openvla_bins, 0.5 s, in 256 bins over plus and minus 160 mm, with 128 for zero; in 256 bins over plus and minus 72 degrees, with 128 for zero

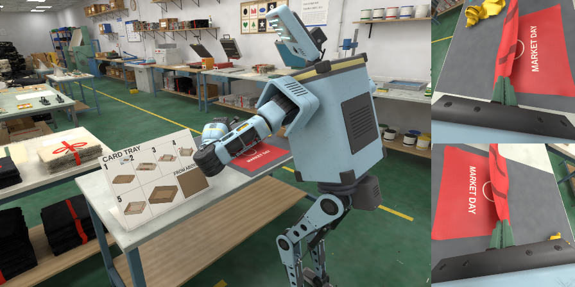R 321 -93 1590, -63 75 18, -67 -65 37, 2. L 86 -8 1409, 28 39 88, 52 70 -48, 2. Base. Camera 1474, -5 -92 -40

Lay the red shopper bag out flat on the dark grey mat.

170 187 99 134 133 81 1 177 188 102 84 137 148 1 128 128 128
